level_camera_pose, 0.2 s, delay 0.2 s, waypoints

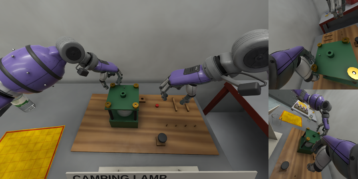R 141 296 231, 0 100 0, -91 0 43, 43, tips 15 18 124, 24 75 125, 6 76 125, -10 40 66. L -104 350 360, 0 100 0, -82 0 -57, 42, tips 15 -19 124, 24 -75 125, 7 -76 126, -10 -40 66. Base. Head 0 47. Camera 1288, 0 73 68, 100 0 0
R535574308500600500409500543043t500500500i500500500m500500500r500500500 L474587340500600500418500443042t500500500i500500500m500500500r500500500 B500500500 E500500

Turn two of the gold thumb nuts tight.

R531574308500600500405500532043t500501501i500501500m500501500r500500499 B501500500 E500496
